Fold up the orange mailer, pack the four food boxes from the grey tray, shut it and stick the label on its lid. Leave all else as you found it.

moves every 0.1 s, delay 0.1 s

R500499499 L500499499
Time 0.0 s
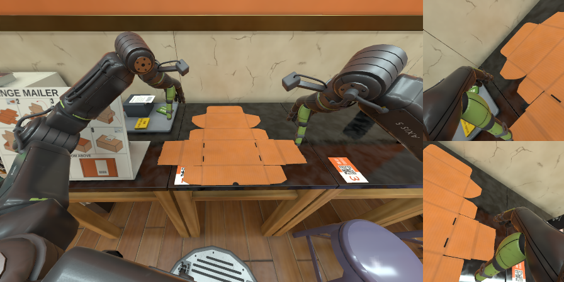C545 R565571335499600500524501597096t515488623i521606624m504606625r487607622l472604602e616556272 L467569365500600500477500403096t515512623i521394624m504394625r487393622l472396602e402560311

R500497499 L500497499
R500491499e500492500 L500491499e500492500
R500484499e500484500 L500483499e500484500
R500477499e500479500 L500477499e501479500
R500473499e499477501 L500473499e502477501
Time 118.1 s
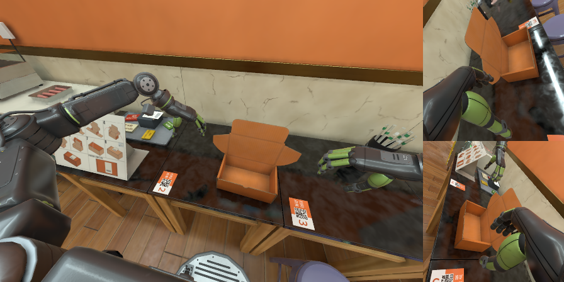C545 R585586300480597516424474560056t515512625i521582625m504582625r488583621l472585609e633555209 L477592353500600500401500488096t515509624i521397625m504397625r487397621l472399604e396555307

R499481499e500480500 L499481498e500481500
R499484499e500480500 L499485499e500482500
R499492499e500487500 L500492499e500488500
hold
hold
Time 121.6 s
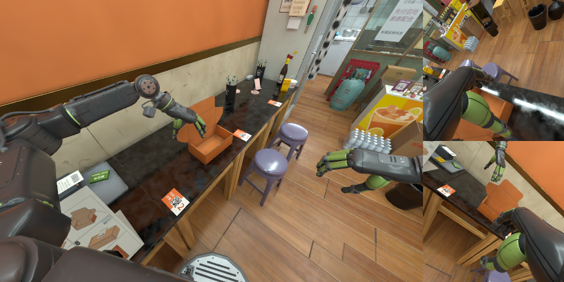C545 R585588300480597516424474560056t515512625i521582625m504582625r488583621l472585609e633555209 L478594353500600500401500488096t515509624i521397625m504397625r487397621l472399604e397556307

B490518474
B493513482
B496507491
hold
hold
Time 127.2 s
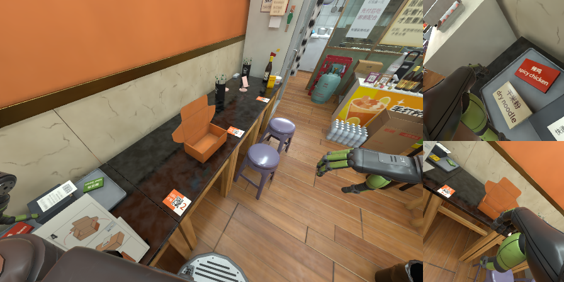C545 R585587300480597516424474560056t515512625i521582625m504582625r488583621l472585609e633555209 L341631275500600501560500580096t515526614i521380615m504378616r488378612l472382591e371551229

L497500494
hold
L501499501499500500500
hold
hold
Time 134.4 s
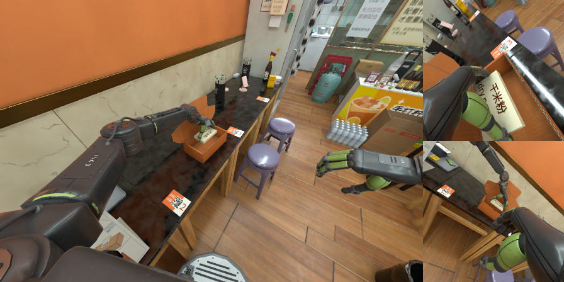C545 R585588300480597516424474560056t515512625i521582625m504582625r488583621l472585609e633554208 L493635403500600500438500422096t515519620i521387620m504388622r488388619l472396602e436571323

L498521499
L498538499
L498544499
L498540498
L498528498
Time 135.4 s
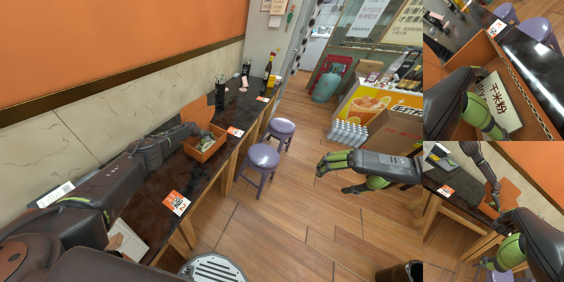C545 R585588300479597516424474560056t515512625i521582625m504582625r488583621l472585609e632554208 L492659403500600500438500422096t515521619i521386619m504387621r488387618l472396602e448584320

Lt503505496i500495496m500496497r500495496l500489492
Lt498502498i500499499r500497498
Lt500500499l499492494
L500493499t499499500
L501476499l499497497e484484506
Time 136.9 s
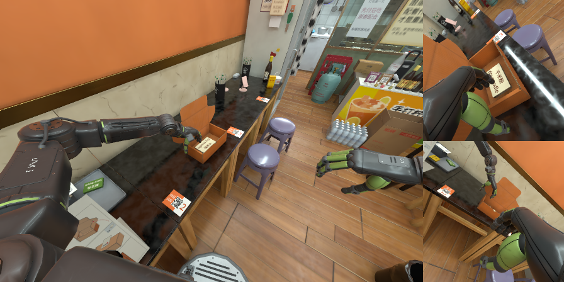C545 R585588300479597516424474560056t515512625i521582625m504582625r488583621l472585609e633554208 L474630372500600501441501419083t515502625i521404625m504404626r488403622l473405607e400561310

L451492449499487500500
L443491459499483500500
L437490470499480500500
L432490480499479500500
L430490488499479501500
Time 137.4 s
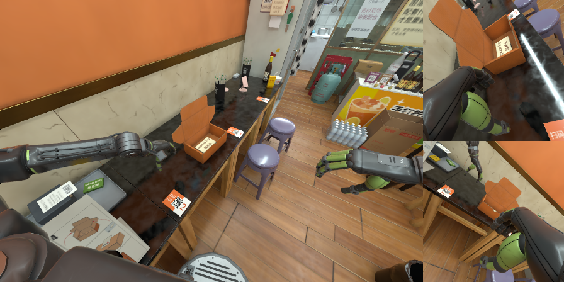C545 R585588300479597516424474560056t515512625i521582625m504582625r488583621l472585609e633555209 L447626348501600501465501406082t515502625i521404625m504405625r488404622l473405607e377559282

L429491491499479501500e485493451
L429492490499479500500e489495452
L429493487500478500500e492497453
L430493484500478501500e496496457
L432495482499479501500e498497459
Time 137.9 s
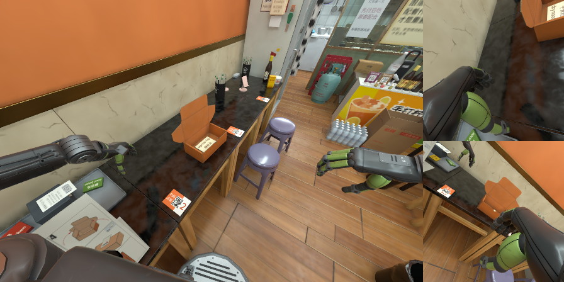C545 R585587300480597516424474560056t515512625i521582625m504582625r488583621l472585609e633555209 L408621341501600500506500400082t515502625i521404625m504405625r488404622l473405607e369554254

L431497481499479501500
L432499479500479501500
L433499476500478501500
L435500472500478500500e504500473
L438503467500478500500
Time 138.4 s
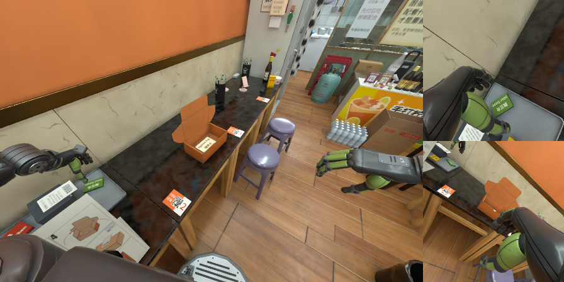C545 R585588300480597516424474559056t515512625i521582625m504582625r488583621l472585609e633555209 L371620330500600500544500410082t515502625i521404625m504405625r488404622l473405607e370552235

L442506461500478501500
L446509456500479501500
L449510453500479501500e508501474
L451510451500478501500e507504479
L452510451500478501500e507505481
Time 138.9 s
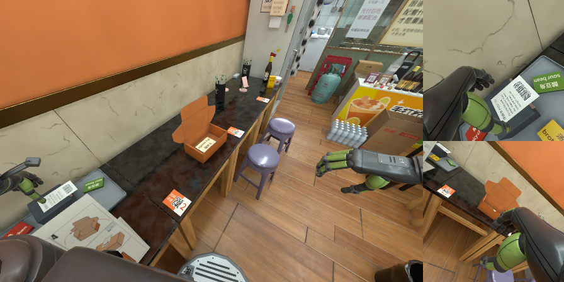C545 R585588300480597516424474560056t515512625i521582625m504582625r488583621l472585609e633555209 L340624308500600500577500436082t515502625i521404625m504405625r488404622l473405607e373552221

L450511450499479501500e505504487
L456510456499481500500
L467507467500485500500
L479504479500490501500
L491501491
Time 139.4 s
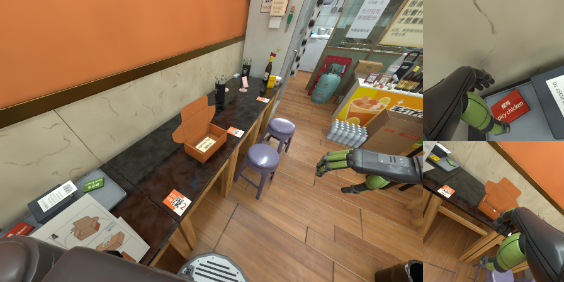C545 R585588300480597516424474559056t515512625i521582625m504582625r488583621l472585609e633555209 L316631284501600500595499468082t515502625i521404625m504405625r488404622l473405607e376554215

hold
hold
hold
hold
hold
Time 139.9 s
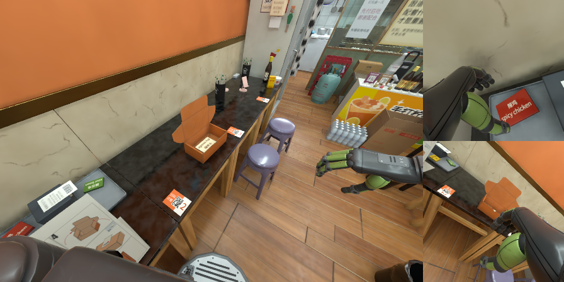C545 R585588300480597516424474559056t515512625i521582625m504582625r488583621l472585609e633555209 L313631282500600500596500471082t515502625i521404625m504405625r488404622l473405607e376554215

Le498490505
Le497480509
Le497478511
L501499501e498479511
Le498483511
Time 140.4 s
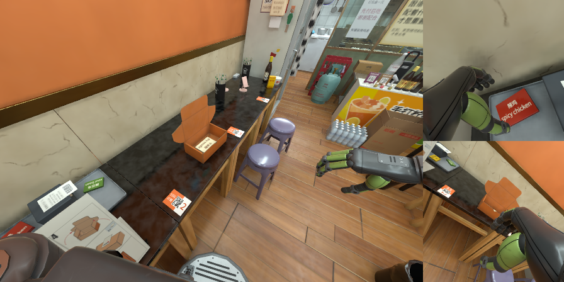C545 R585588300480597516424474560056t515512625i521582625m504582625r488583621l472585609e633555209 L313631282500600500596500471082t515502625i521404625m504405625r488404622l473405607e375548218

hold
hold
hold
L501513498497500501500
L500527495494500501500
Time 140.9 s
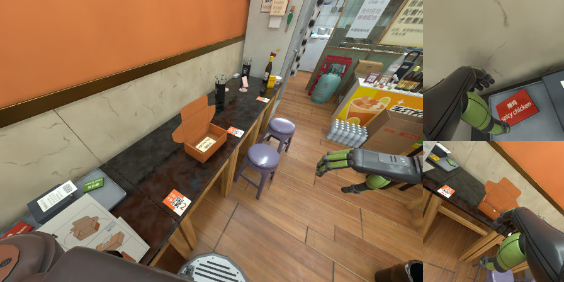C545 R585587300480597516424474559056t515512625i521582625m504582625r488583621l472585609e633555209 L313631281500600500596500471082t515502625i521404625m504405625r488404622l473405607e374543221

L500533496494500502500
L500533496494499502500
L501535498
L501536499498500501500
L501528500
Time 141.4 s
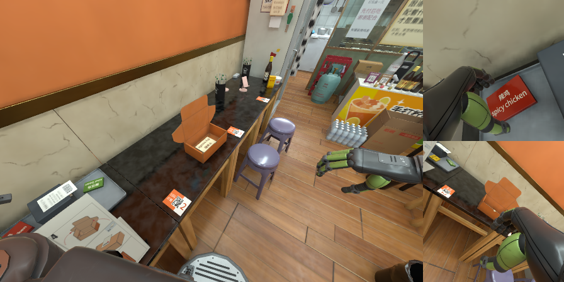C545 R585587300480597516424474559056t515512625i521582625m504582625r488583621l472585609e633555209 L313651279498600490596499472082t515502625i521404625m504405625r488404622l473405607e371551229

L500517501t500495500i500508501m500506500r500506500l500506502
L500507501t500489500i500514501m500512500r500512500l500512502
Lt500489500i500513500m500512500r500512500l500513502
Lt500489500i500498500m500512500r500512500l500510500
Lt500495500i500499500m500500499r500501500l499498499
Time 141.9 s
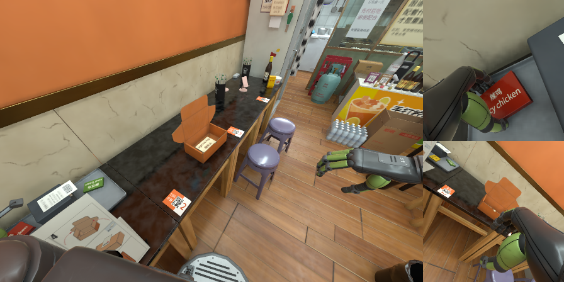C545 R585588300480597516424474560056t515512625i521582625m504582625r488583621l472585609e633555209 L313658279497599490596500472066t515496624i520414625m504414626r488415622l473418610e370556234

L501500500t500481499i500505500m500502499r500501500
Lt500469496i500516499m500505498r500502500
Lt500468496i500517499m500509499
L501498500t500468495i500519499m500513499l500502500
L501493500m500513498
L501485500
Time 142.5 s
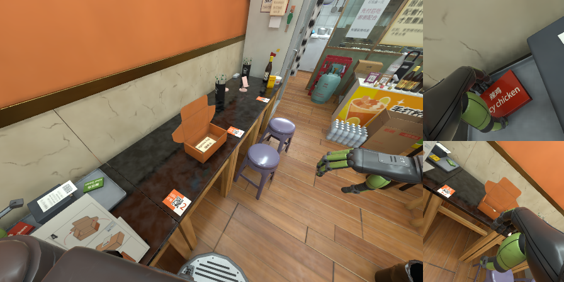C545 R585588300480597516424474560056t515512625i521582625m504582625r488583621l472585609e633555209 L313658279497599490596500472064t516492625i521413625m504413625r487413622l472416609e370556234

L501473500t500467494m501512498
L502461501
L508449507501503500500
L516443515501506499500e509473478
L528452528501511498500
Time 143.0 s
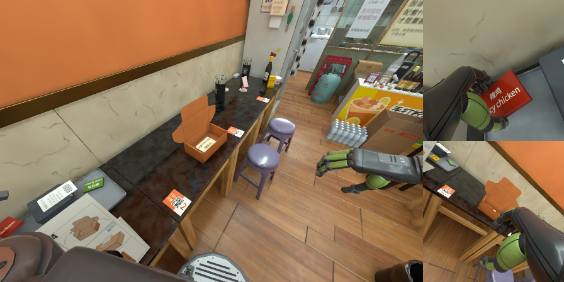C545 R585587300480597516424474560056t515512625i521582625m504582625r488583621l472585609e634555209 L314641280497599490595500470064t516492625i521413626m504413625r487414622l472417609e372546227

L538466539502516498500
L545479546502519498500
L547488548503520498500
L547493549503520498500
L548493549503520498500e495505515
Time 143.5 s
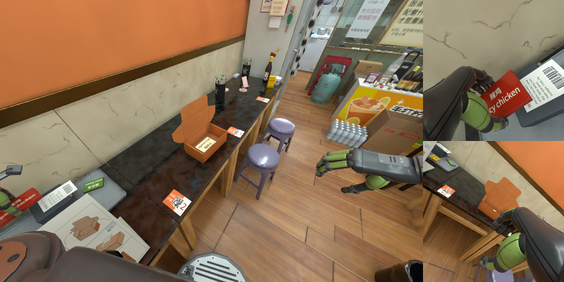C545 R585588300480597516424474559056t515512625i521582625m504582625r488583621l472585609e633555209 L334624300497600494583499444064t516492625i521413626m504413625r487414622l472417609e374539224

L550492546502520498500e494509519
L551493543502520498500
L555494540502520498500
L558497535501520498500t499467494r501505499
L562498529501520499500
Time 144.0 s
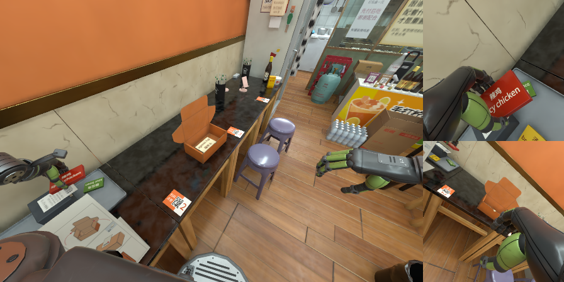C545 R585588300480597516424474560056t515512625i521582625m504582625r488583621l472585609e633555209 L361621325499600499556500417064t516492625i521413626m504413625r487414622l472417609e371543235

L564499524501520499500
L564500521500520499500
L565501519500520500500
L565502517500519500500
L566503517500520499500
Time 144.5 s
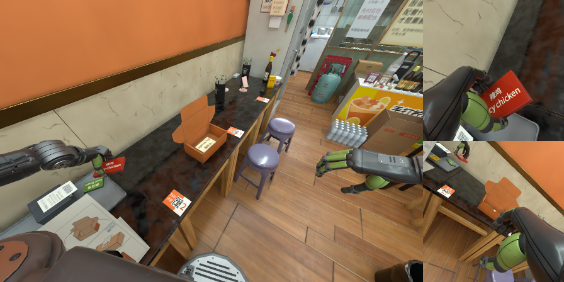C545 R585588300480597516424474560056t515512625i521582625m504582625r488583621l472585609e633555209 L396622338499600500521500402064t515492624i521413626m504413625r488414621l472417609e369547250

L566504515500520499500
L567506513501520499500
L566508510501520500500
L565508510500520500500
L564508515500519500500e522520549
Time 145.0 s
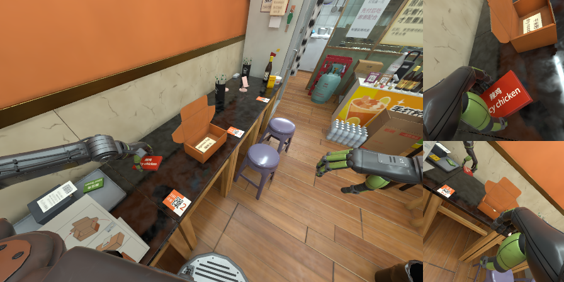C545 R585588300480597516424474560056t515512625i521582625m504582625r488583621l472585609e633555209 L432625346500600500483500401064t515492624i521413626m504413625r488414621l472417609e373557272

L562508522501519501500
L558508531502519503500
L552508539503518504500
L545506547503515504500
L539506552503511503500e545507540
